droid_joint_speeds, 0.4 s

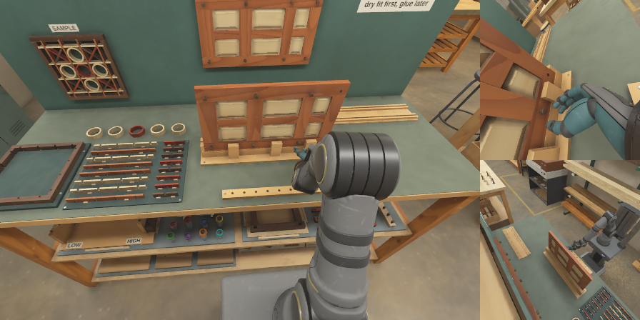R joints 6 24 -5 129 15 -35 107, 554 -112 925, 96 22 -18, 9 -83 -54, 23, tips 12 22 104, 20 57 105, 5 57 105. Torso joints 523. Base. Head -5 48. Camera 18 152 1493, 67 -6 -74, -9 -100 0

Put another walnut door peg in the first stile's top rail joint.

[0.15, -0.41, 0.10, -0.08, -0.84, 1.21, -0.40, 0.71, 0.000, 0.000, 0.000, 0.000, 0.000, 0.000, 0.000, 0.000, 0.000, 0.000, 0.000, 0.000, 0.000, 0.00, 0.00]
